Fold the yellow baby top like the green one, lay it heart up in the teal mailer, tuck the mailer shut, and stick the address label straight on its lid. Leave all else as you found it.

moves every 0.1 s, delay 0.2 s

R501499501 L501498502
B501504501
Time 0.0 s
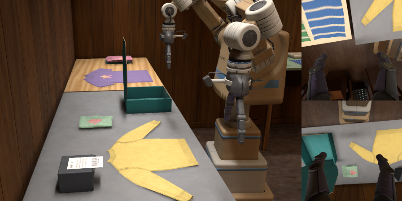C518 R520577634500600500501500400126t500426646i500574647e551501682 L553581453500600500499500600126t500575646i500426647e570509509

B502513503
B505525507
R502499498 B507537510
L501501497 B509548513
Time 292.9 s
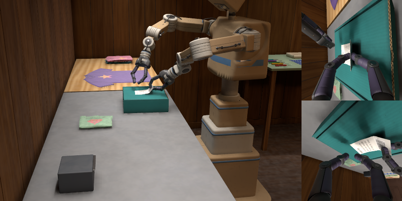C518 R481621712471584453585500447013t500485646i500514646e531545790 L503627702430562536568573507000t500504645i500493646e557559624

hold
R502500498
R502502495
R502504493
R503505492
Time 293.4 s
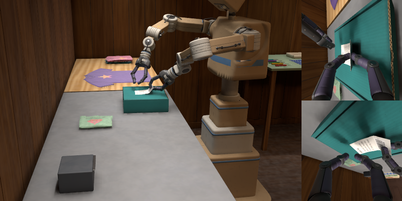C518 R481621712471584453585500447013t500485646i500514646e531546789 L503627702430562536568573507000t500504645i500493646e557559624

R503505492
R503506493501500501500
R503508494
R503508495
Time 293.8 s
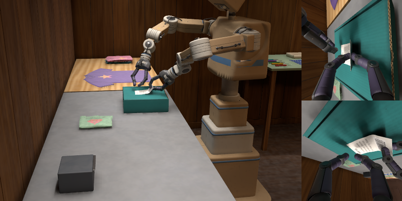C518 R482624708471584454585500447013t500485646i500514646e532548786 L503627702430562536568573507000t500504645i500493646e557559624

R503506496
R502505498
Lt500482490i500530481
hold
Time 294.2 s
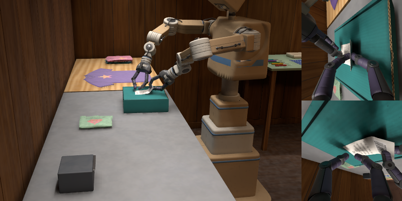C518 R482627705471584454585501447013t500485646i500514646e532550782 L503627702430562536568573507000t500504645i500493646e557559624

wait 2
R501499501
R501500501
R502501500
hold
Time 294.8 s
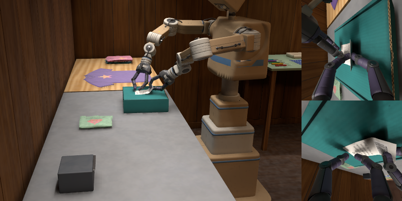C518 R482628705470584454585501447013t500485646i500514646e532551782 L503627702430562536568573507000t500504645i500493646e557559624

R501501501
hold
R502501501
R502501501
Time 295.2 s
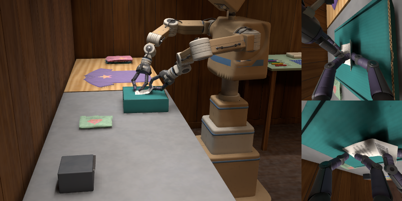C518 R482629705470584454585501447013t500485646i500514646e532552781 L503627702430562536568573507000t500504645i500493646e557559624

R501501501
R501501501
R502501501
R502502501
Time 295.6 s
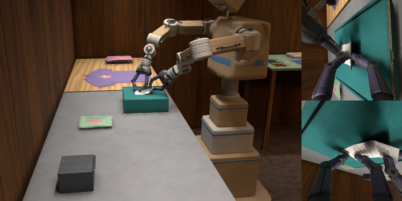C518 R482630705470584454585501447013t500485646i500514646e532552781 L503627702430562536568573507000t500504645i500493646e557559624

R502503501i500500501
hold
R502504501
R501499501i500501501
Rt500500501
hold
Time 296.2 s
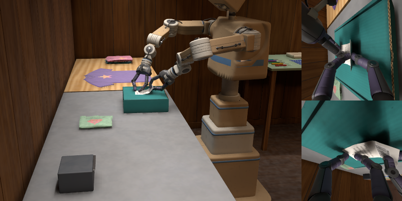C518 R482630705470583454585501447013t500485646i500514646e532552782 L503627702430562536568573507000t500504645i500493646e557559624

hold
hold
Rt500499500
R502500501 Lt500491495i500516492
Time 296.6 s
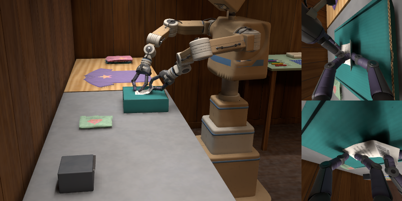C518 R482630705470584454585501447013t500485646i500514647e532552781 L503627702430562536568573507000t500504645i500493646e557559624

Lt500499500i500501500
R502501501 Lt500502500i500498500
R502502501 Lt500504500i500496500
Ri500502501 Lt500511500i500492500
Lt500513500i500492500
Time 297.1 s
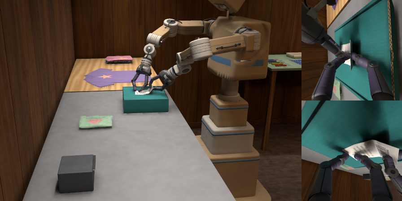C518 R482630705470584454585501447013t500485646i500514647e532552781 L503627702430562536568573507000t500505646i500491646e557559624

Lt500512500i500495500
Lt500508500
Lt500505500
hold
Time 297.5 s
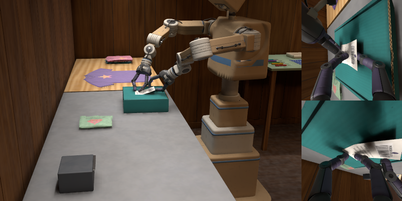C518 R482630705470584454585501447013t500485646i500514647e532552782 L503627702430562536568573507016t500517645i500484646e557559624

Ri500503501 Lt500501501
Lt500499501
Lt500498501
Lt500498500
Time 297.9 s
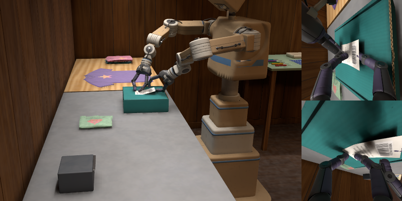C518 R482630705470584454585501447013t500485646i500514647e532552782 L503627702430562536568573507020t500521646i500484646e557559624

Lt500498500
Lt500498500
L503498501t500498500
L505498502t500498500
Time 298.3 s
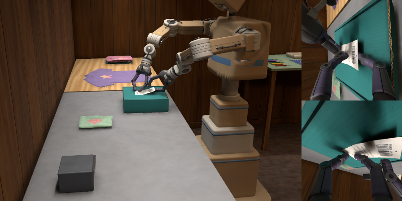C518 R482630705470584454585501447013t500485646i500514647e532552782 L503627702430562536568573507018t500519646i500484646e557559624

Ri500503501 L506499502
L508499502
Rt500499500i500503501 L510498502
L510497502
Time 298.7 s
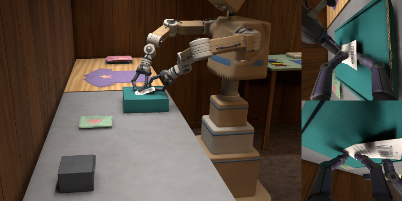C518 R482630705470584454585501447013t500485646i500515646e532552782 L504627702430562536568573507015t500516646i500484646e557559624

L510498501
R500502502500500500500 L510498501
Ri500499500 L510497501t500501499
L510497500
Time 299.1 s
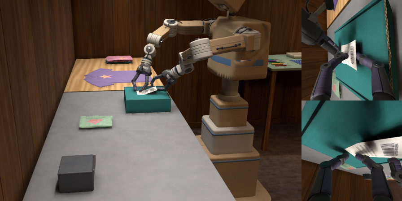C518 R483630705471584454585500447016t500485646i500517647e532552782 L507626702430562536568573507015t500516646i500484646e557559623

Ri500497500 L509497500
L508497500
Ri500497501 L507497500
Ri500496501 L506498499
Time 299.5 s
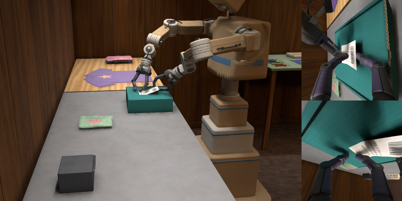C518 R482630705471584453585500447016t500485646i500518647e532552782 L510626702430562536568573507016t500517646i500484646e558559623

Rt500500501 L502499500
Ri500497500 Lt500500501
Ri500497500
R500503502
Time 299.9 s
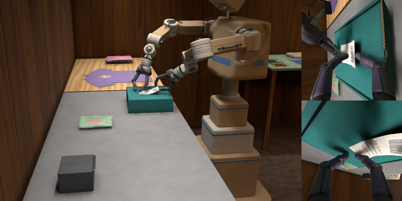C518 R483630705471583453585500447015t500484646i500516647e532553782 L512625702430562536568573507016t500517645i500484646e558559622

hold
Ri500497499
Rt500499500
hold
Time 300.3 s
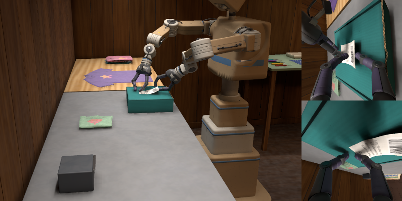C518 R483630705471583453585500447013t500485646i500515647e532553782 L511626702430562536568573507016t500517646i500484646e558559622

L502498501
L503498501
L503499501
L503499500
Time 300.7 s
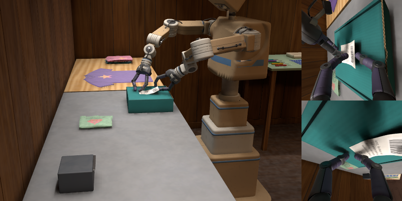C518 R482630705471583453585500447012t500486646i500514646e532553782 L511626702430562536568573507016t500517646i500484646e558559622

Rt500498500 L503499500
L503498501
L503498501e499497501
Rt500498501 L503498501e499497501
